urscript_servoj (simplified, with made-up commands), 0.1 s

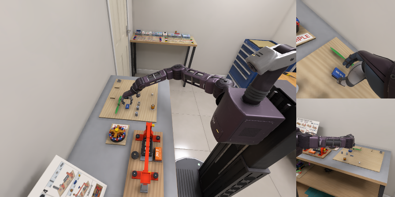R joints 77 53 -92 75 67 -43 35, 618 -299 908, 0 5 -100, 100 -2 0, 37, tips 12 15 105, 20 65 106, 5 64 106, -8 33 55, -18 33 50. Torso joints 684. Base. Camera 444 426 1614, 2 -75 -66, -100 -7 4
servoj([1.3478, 0.9193, -1.5971, 1.3152, 1.1682, -0.7468, 0.6076])
rq_move(137)
set_thumb([0.012, 0.015, 0.105])
set_index([0.020, 0.065, 0.106])
set_middle([0.005, 0.064, 0.106])
set_ring([-0.008, 0.033, 0.055])
set_little([-0.018, 0.033, 0.050])
set_torso([0.684])
set_base([0.000, 0.000, 0.0000])

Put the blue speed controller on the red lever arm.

servoj([1.3359, 0.9187, -1.5949, 1.3045, 1.1727, -0.7311, 0.6036])
set_thumb([0.012, 0.014, 0.105])
set_ring([-0.008, 0.034, 0.055])
